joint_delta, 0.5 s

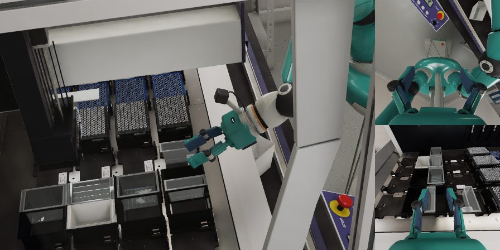R joints -14 64 44 -87 61 91, 792 -228 117, 64 -63 -44, -70 -71 -2, 42. L joints -45 22 67 -14 105 43, 371 19 311, 0 0 -100, 0 -100 0, 96. Torso joints 534. Camera 1524 421 1014, -57 -51 -64, -61 79 -8

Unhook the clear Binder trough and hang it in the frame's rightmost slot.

R488581372500518453500
